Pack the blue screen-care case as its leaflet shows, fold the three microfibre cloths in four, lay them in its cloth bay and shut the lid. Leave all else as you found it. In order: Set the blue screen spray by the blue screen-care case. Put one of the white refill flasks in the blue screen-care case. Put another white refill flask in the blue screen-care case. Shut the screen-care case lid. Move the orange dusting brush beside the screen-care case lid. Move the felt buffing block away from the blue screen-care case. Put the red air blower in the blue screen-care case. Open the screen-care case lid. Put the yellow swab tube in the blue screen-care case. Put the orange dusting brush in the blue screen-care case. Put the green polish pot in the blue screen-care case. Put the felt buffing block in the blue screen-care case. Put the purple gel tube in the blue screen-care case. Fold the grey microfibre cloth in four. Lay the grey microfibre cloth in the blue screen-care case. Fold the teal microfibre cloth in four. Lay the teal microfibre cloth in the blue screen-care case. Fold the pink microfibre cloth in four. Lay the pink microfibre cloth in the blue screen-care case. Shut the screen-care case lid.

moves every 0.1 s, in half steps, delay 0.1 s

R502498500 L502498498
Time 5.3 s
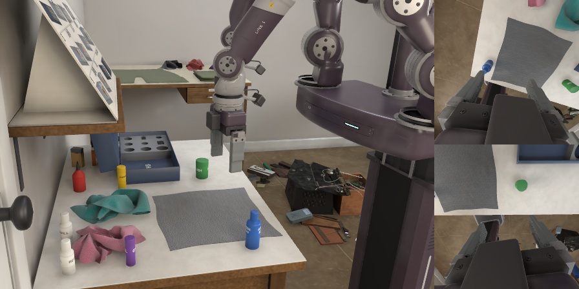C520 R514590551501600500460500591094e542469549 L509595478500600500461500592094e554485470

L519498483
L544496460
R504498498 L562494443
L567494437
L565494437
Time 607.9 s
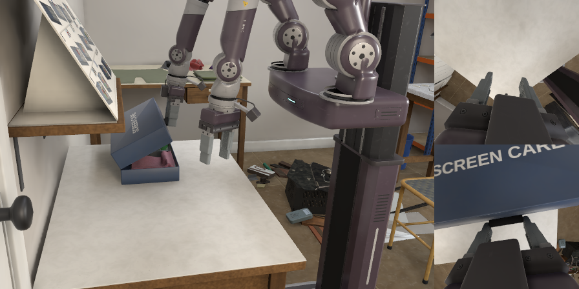C520 R466610596486599497477500597070e503489597 L503601495490600499569507572060e531478498

R514528504500500498500
R512526504500500498500
R512526504
R510526501501500496500
R510526501
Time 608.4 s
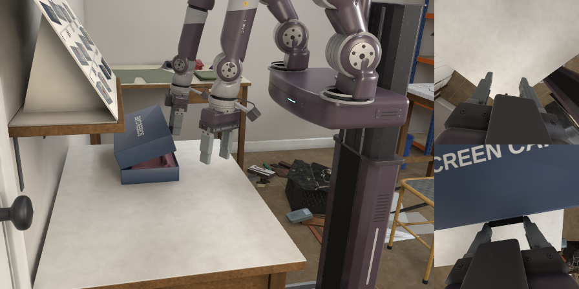C520 R469618596488599497477500597070e501495597 L503601495490600499569507572060e531478498

R508524501
R508524501
R506520501500500498500
R506520501
R506518501
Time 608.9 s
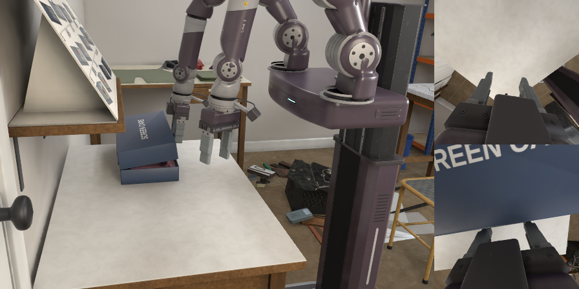C520 R471625597489599497477500597070e499501598 L503601495490600499569507572060e531478498

R504516501500500498500
R504508501
hold
hold
hold
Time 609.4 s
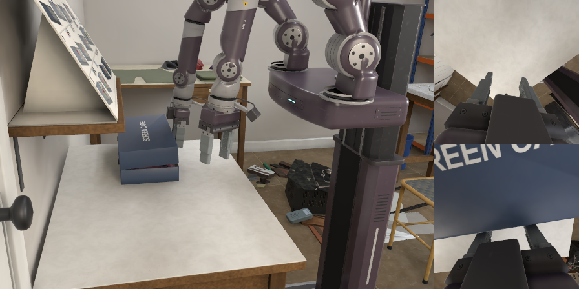C520 R471628597490599497477500597070e498504598 L503601495490600499569507572060e531478498

R502498500
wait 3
R502502500
R502506500
R502506500
R502506500
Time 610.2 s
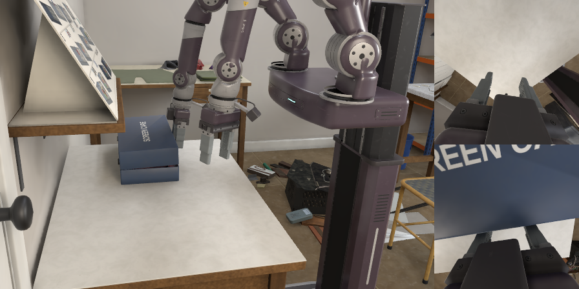C520 R471629597490599497477501597070e498505598 L503601495490600499569507572060e531478498

R502508500
hold
R502506500
hold
hold
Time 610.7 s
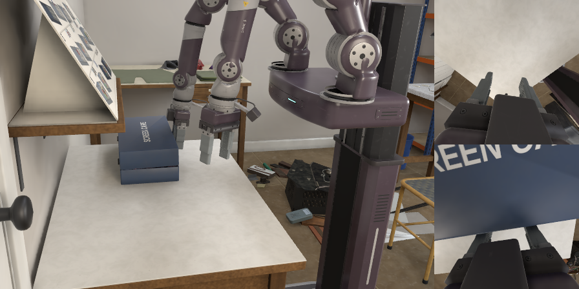C520 R471630597490599497477501597070e498506598 L503601495490600499569507572060e531478498

hold
hold
hold
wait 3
R502498500502500500510
R502496500502500500518
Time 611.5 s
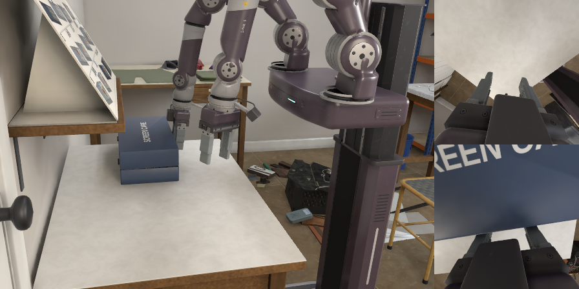C520 R471630597490599497477501597071e498506598 L503601495490600499569507572060e531478498

hold
R506498501
R516494504
R526490505
R529486506
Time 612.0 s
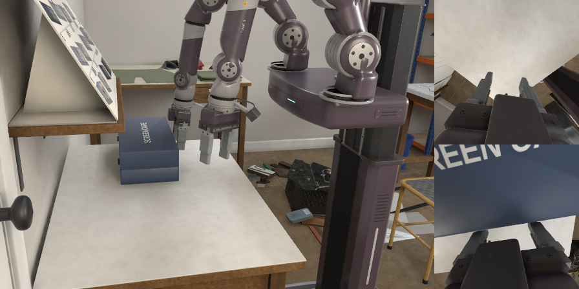C520 R473629597490600498477500597088e498505598 L503601495490600499569507572060e531478498

R529482506
R529470506
R532458504502500500500
R532450504
R532450502502500498503
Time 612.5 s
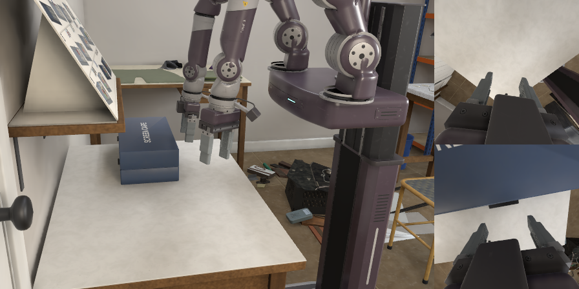C520 R480622599490599499477499597088e505499598 L503601495490600499569507572060e531478498

R532448502504502499500
R530452502
R520472503
R508490501
hold
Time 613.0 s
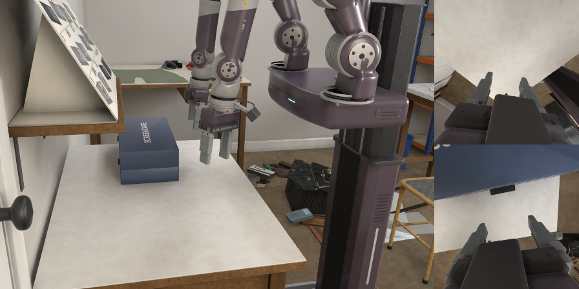C520 R486611599490599501478497597091e508486598 L503601495490600499569507572060e531478498

hold
hold
hold
hold
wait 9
R510480501
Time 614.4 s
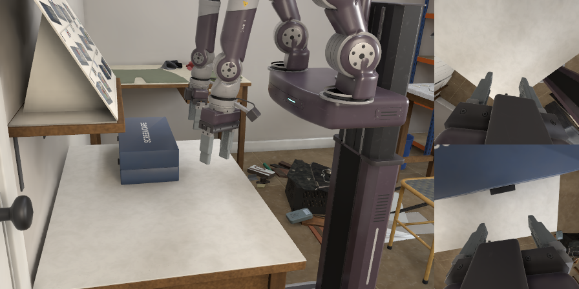C520 R486611599490600501478497597091e508486598 L503601495490600499569507572060e531478498

R516462502
R520454503500500498500
R520454503
R520456501
R518460500500500498500
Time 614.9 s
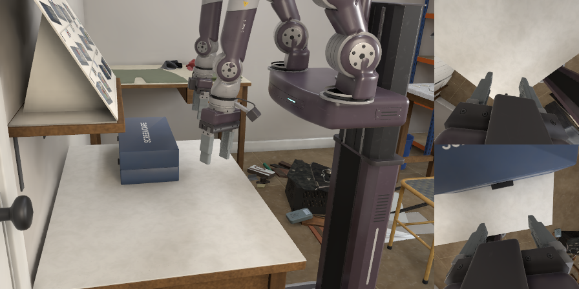C520 R490601600491600501478497597091e510477599 L503601495490600499569507572060e531478498

R514476502
R508492501
hold
hold
hold
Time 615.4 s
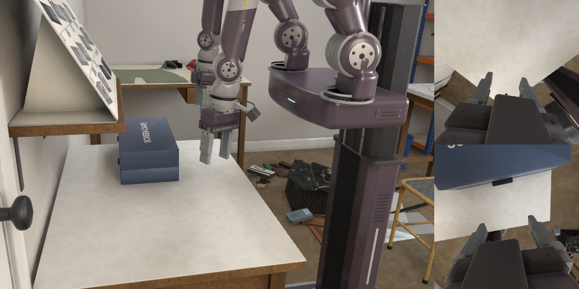C520 R492597600492600501478498597091e512471599 L503601495490600499569507572060e531478498

hold
hold
hold
hold
hold
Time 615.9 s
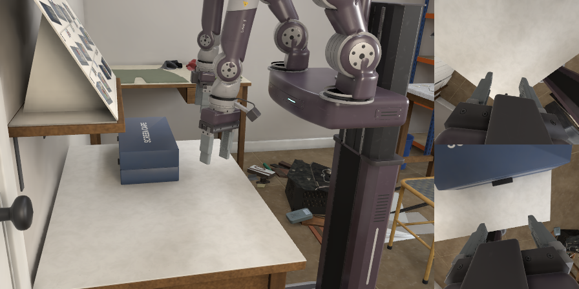C520 R492597600492600501478498597091e512472599 L503601495490600499569507572060e531478498

hold
hold
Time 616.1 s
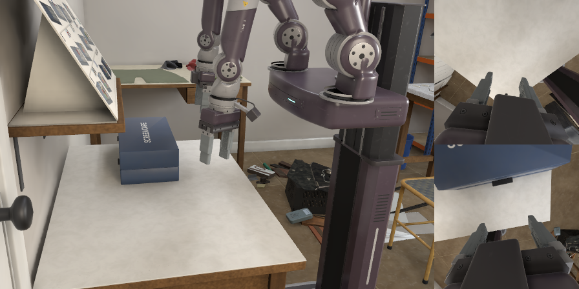C520 R492597600492600501478498597091e512472599 L503601495490600499569507572060e531478498

hold
hold
hold
hold
hold
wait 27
done
